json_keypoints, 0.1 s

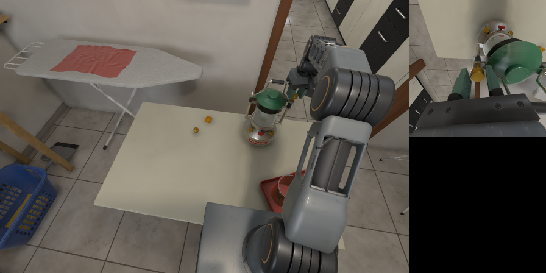R 615 -91 290, 0 0 -100, -21 98 0, 32. Base. Camera 11 177 812, 56 8 -83, 15 -99 0
{"arm": {"points": [615.6, -91.1, 410.2, 621.0, -116.5, 290.2, 610.0, -66.1, 290.2]}, "base": [0.0, 0.0, 0.000]}

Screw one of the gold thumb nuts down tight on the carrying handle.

{"arm": {"points": [615.5, -91.1, 411.0, 625.2, -119.4, 291.0, 605.7, -63.1, 290.9]}}
